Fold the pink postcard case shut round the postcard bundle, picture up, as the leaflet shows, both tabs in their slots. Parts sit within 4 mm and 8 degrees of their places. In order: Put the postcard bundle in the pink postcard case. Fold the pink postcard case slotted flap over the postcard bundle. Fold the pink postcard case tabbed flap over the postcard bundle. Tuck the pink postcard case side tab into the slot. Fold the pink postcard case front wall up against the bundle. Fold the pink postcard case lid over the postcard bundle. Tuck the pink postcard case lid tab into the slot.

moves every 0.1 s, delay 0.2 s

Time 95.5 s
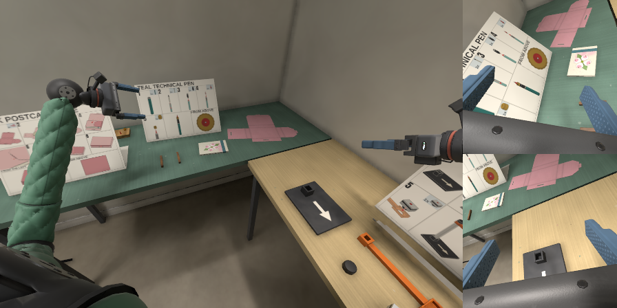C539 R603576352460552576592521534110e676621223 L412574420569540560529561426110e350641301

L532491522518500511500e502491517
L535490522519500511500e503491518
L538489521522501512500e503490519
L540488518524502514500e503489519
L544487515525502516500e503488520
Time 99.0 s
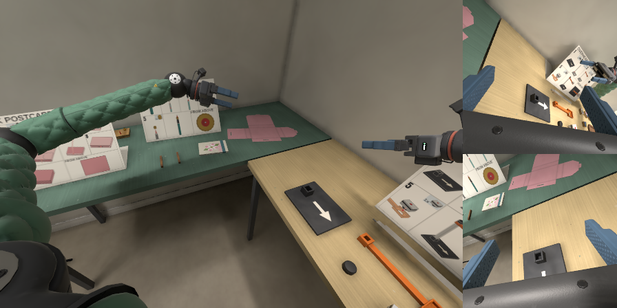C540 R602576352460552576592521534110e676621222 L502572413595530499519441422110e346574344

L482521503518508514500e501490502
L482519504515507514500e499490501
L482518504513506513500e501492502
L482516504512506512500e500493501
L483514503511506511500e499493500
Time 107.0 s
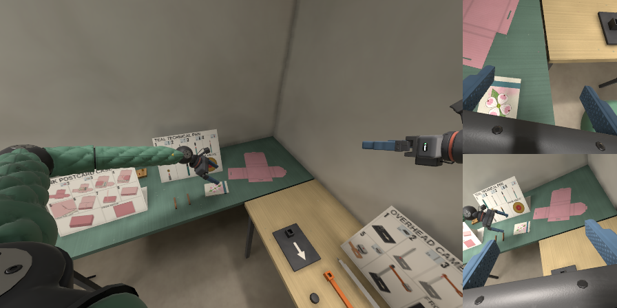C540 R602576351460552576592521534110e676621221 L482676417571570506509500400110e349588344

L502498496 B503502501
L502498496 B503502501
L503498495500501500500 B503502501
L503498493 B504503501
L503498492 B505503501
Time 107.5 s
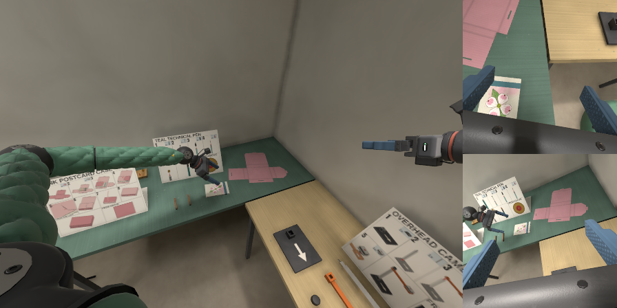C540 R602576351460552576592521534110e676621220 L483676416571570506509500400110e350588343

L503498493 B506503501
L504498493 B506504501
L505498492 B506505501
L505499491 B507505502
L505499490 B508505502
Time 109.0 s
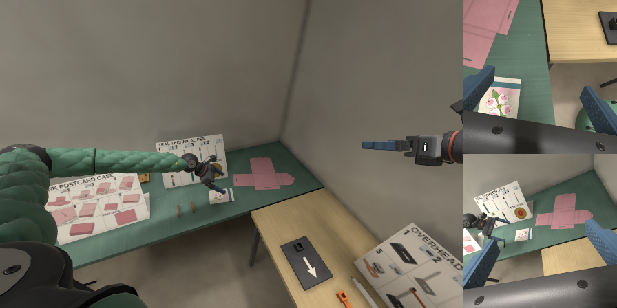C540 R602576351460552576592521534110e676621220 L491676402571571505507500400110e350588343

L508498484500501500500 B513508503
L509498484 B513509503
L509499484 B513509503
L508499484500501500500 B513509503
L508499483e506501506 B513509504
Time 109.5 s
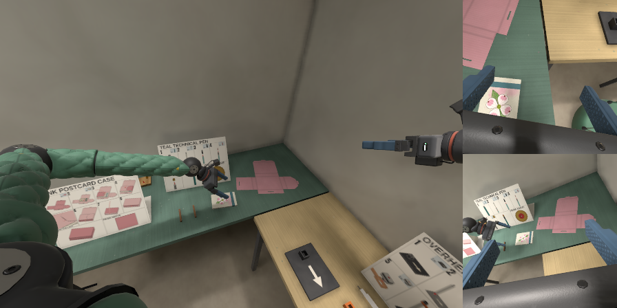C540 R602576351460552576592521534110e676621220 L495676394571571504506500400110e350588343

L508498483 B513509503
L509498482500501500500 B514509503
L509499481 B515510504
L509499482 B515510504
L509499483500501500500 B514510503
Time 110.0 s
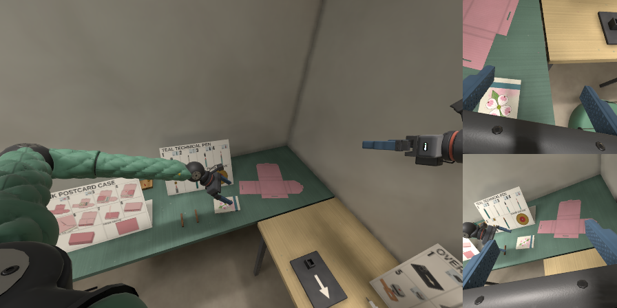C539 R602576351460552576592521534110e676621220 L500676386571571503504500400110e351588344

L509499482 B514510503
L509498480 B515510504
L509498480500501500500 B515510504
L509499481 B515510504
L509499480e508505505 B516510504
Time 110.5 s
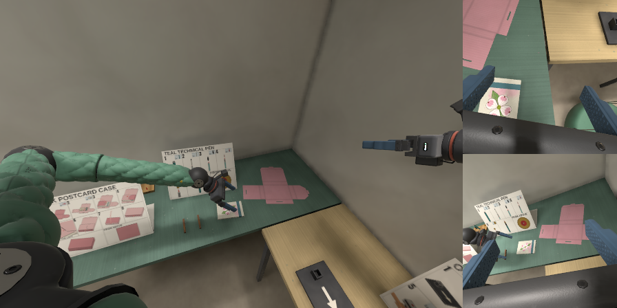C540 R602576351460552576592521534110e676621220 L504676377571571502503500400110e352590345

L509499481500501500500e508505505 B516510503
L509499482e507505505 B515510503
L509499480 B515510504
L508498481500501500500 B515510504
L508498480 B515510504
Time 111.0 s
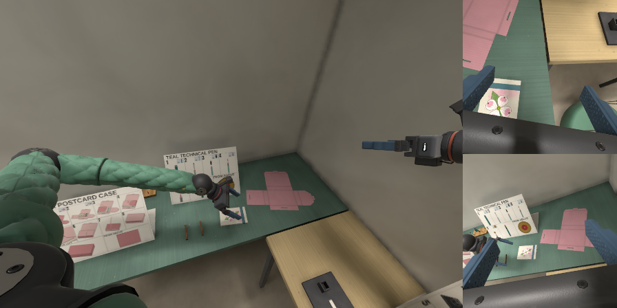C540 R602576351460552576592521534110e676621220 L509676367571571501502500400110e354593345

L508499481 B515510503
L508499482500501500500 B514510503
L509499482 B514510504
L508499481 B515510504
L508499482 B515510503
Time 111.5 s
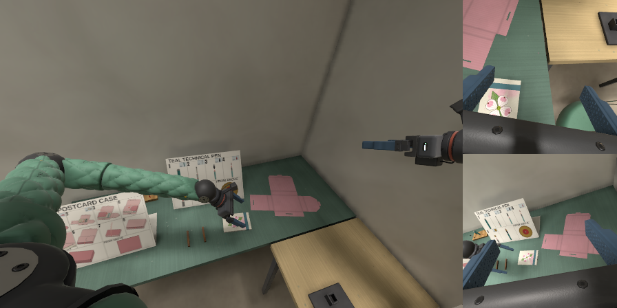C540 R602576351460552576592521534110e676621220 L513676358570571500500500400110e355597345

L507499482500501500500 B514510503
L507498482e508506504 B514509504
L507498483e508505505 B513509504
L508499483500501500500e508508504 B513509503
L507499482e508510502 B513509503
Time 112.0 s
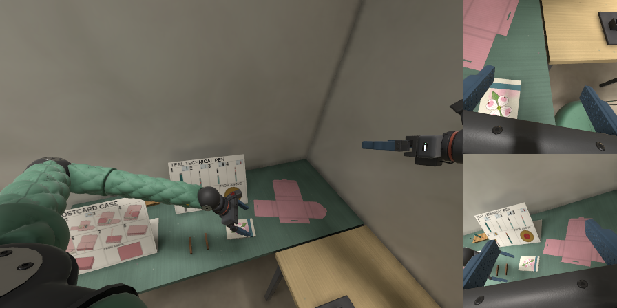C540 R602576351460552576592521534110e676621220 L518676349570571499499500400110e358602345

L506499484e507509502 B513508503
L506499484 B513508503
L506500484500501500500 B512508503
L506499484 B512508503
L506498485 B511508503
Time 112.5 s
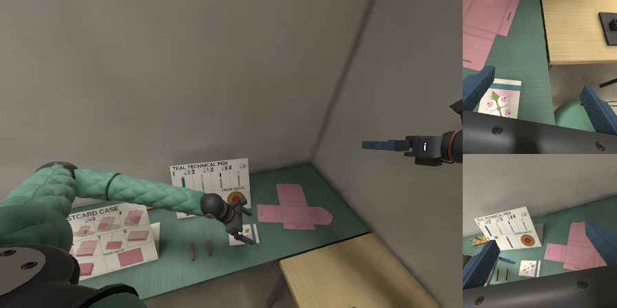C539 R602576351460552576592521534110e676621220 L521676341570571499498500400110e360607345

L505499487 B511508502
L504499486500501499500 B511507502
L504499487 B510507502
L505498487 B509507503
L505498488 B509506502
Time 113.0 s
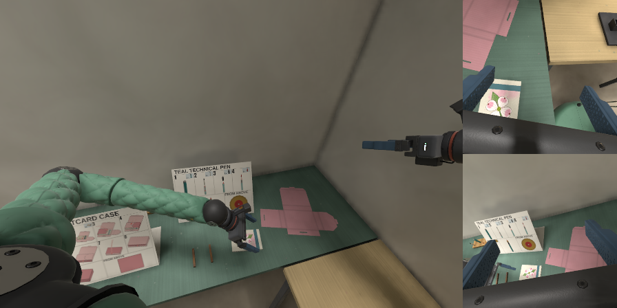C540 R602576351460552576592521534110e676621220 L524676334571571497497500400110e363611345

L503499489 B509505502
L503500489e508503504 B508505502
L504499490500501500500e508502505 B507505502
L504499490e507504504 B507505502
L503498490 B507505502
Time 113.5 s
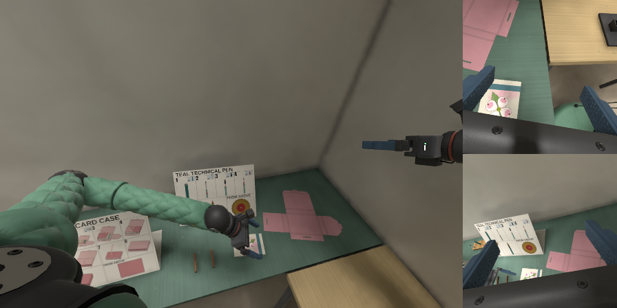C540 R602576351460552576592521534110e675621221 L527676329571571497496500400110e365615344

L502499492 B506504501
L501499493 B506504501
L501499493 B505503501
L501499494 B504503501
L501499494 B504503501
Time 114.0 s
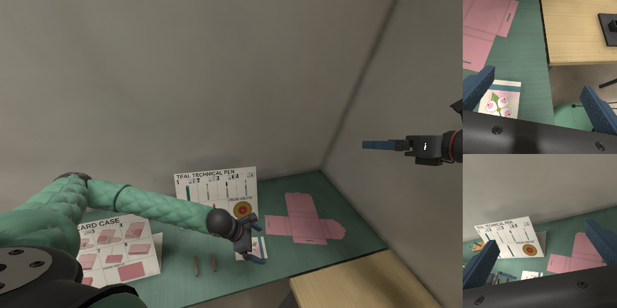C539 R602576351460552576592521534110e675621221 L528676325571571497496500400110e367618345

L501499495 B503502501
L500499496500501500500 B502501501
L500499496 B502501501
B502501500
L500499498
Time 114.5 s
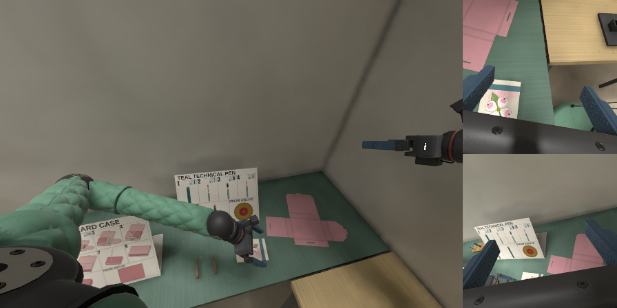C539 R602576351460552576592521534110e675621221 L529676323571571496495500400110e367619344

hold
hold
hold
R498499499
R496501499500498500500
R492503500500496500500e500501503
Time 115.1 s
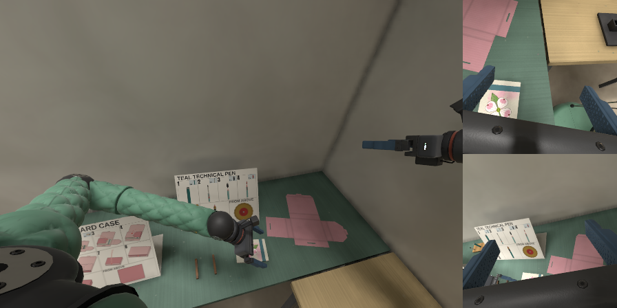C539 R602576351460552576592521534110e675621221 L529676322571571496495500400110e368619345

R488506500500493500500e501498502
R484509499501491500500e501498501
R481512498501489500500e502498500
R478515498502487501500e502497500
R477515498503485502500e502496499
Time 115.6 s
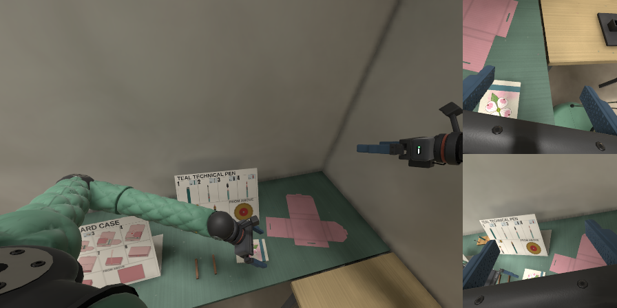C539 R598579352453551572588521542110e676620221 L529676322571571496495500400110e368619345

R475518497503484504500e502496499
R475519496504485505500e502495498
R476520496505486506500e503495497
R478520496505487507500e503494497
R481521497506489508500e503494497
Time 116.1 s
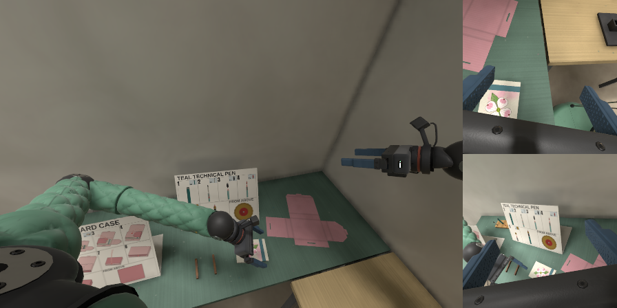C539 R586588351434545560573522564110e678616218 L529676322571571496495500400110e368619345

R485523499506491509500e503493497
R490525501506494510500e504493495
R496527503506498510500e503493494
R501532504506502509500e503493493
R507537506505506507500e503493493
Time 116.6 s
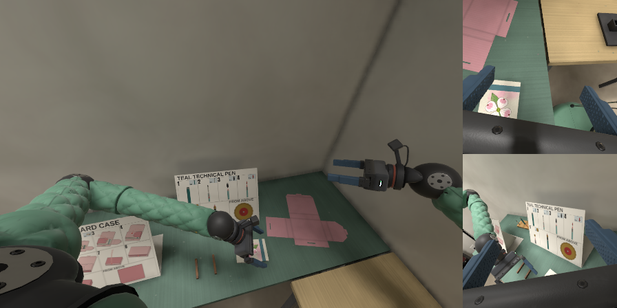C539 R578601351418528550556524579110e680611214 L529676322571571496495500400110e368619345

R513541506504509504500e504492493
R518545506503512502500e503492493
R523552505501514500500e503492492
R527557502499515497500e503491493
R532562498497516494500e503491493
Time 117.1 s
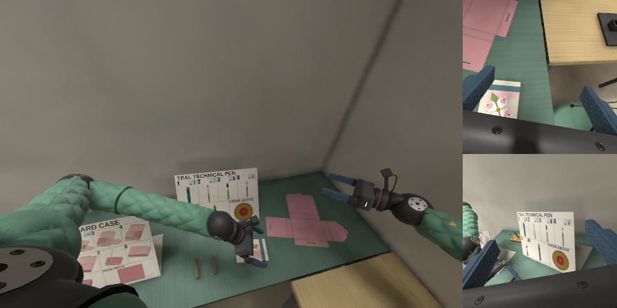C539 R582619354421515559561524575110e683606208 L529676322571571496495500400110e368619345

R535565493495516491500e503491493
R536565487493515489500e503490493
R535564482492513488500e503490495
R535563478491512487500e503490496
R534561474490510487500e503490497
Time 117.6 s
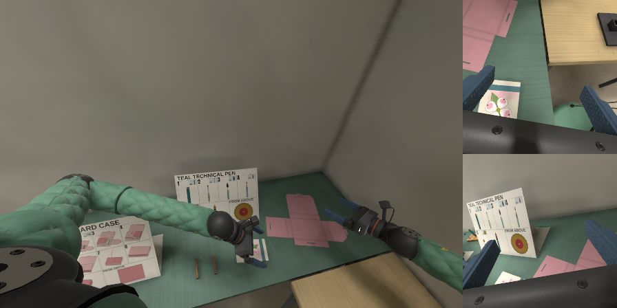C539 R600655352444526579583520552110e684601201 L529676322571571496495500400110e367619345

R532556471489509487500e503490498
R530550470489507488500e503491498
R524542471490505490500e502493500
R521536473491504491500e502494501
R517529476492503492500e502495501
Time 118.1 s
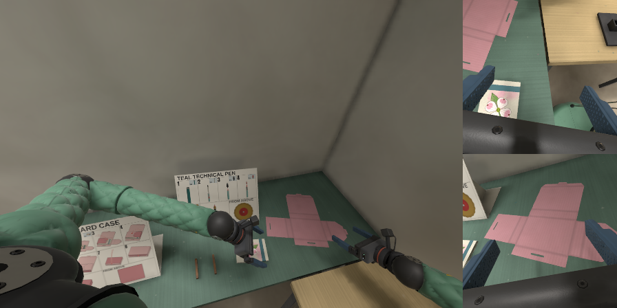C539 R618686339466550580594508535110e685596196 L529676322571571496495500400110e367619345

R512521481494502494500
R507513487496502496500
R502506493497501498500
R500501497
hold
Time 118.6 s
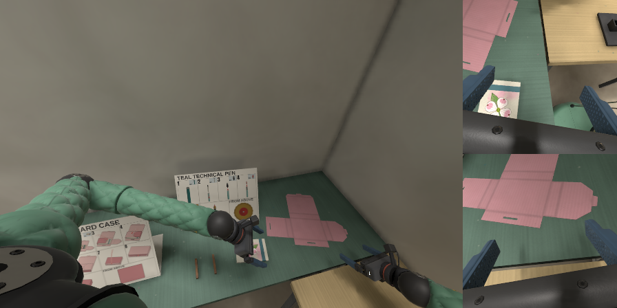C539 R627700329477563574596500529110e686594195 L529675323571571496495500400110e367619345

hold
hold
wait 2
R497498498
R497497498
hold
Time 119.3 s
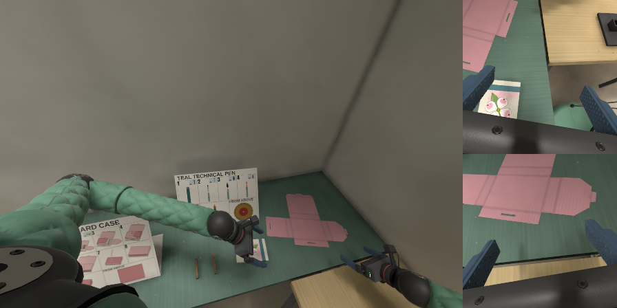C539 R627701328478565573596500529110e686593195 L529675323571571496495500400110e367619345

hold
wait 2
L499499497500501500500
L499499495499502500500
L499499492498504499500
L499499489497505499500
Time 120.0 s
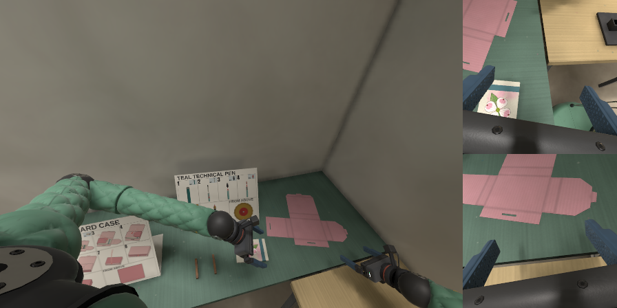C539 R627700328478565573596500529110e686593195 L529676322571571495494499400110e367619345

L499499486496506498500
L499499483496507498500
L499498482496508497500e504495506
L499497480495509497500e504494507
L499496479494509496500
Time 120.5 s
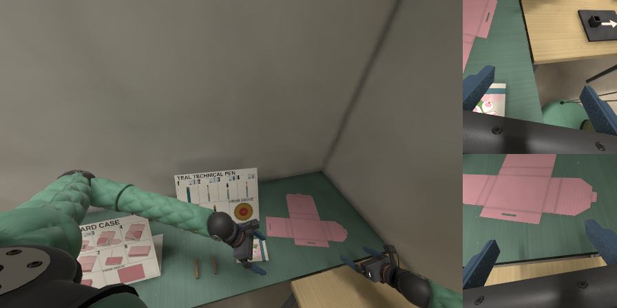C539 R627700328478565573596500529110e686593195 L529675315571568484483494402110e368617347

L499494480493509495500
L499493480493508494500
L499492482493507494500
L499491483493506493500
L499489486493505492500
